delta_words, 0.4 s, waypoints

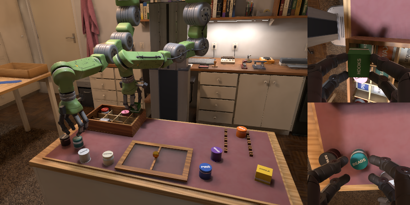R -354 463 781, 0 100 1, 95 0 -32, 34, tips 18 -25 146, 18 25 147, -18 25 147, -18 -24 146. L -115 437 984, 9 96 28, -30 30 -91, 35, tips 18 26 146, 18 -25 146, -18 -25 146, -18 26 146. Base. Camera 1374, -1 40 92, 100 3 0

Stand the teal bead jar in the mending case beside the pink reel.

R right 1 down 4 open 1t500501500i500500500m500500500r500500500 L right 1 down 5 close 15t500493497i500512497m500513496r500487496 B500500500
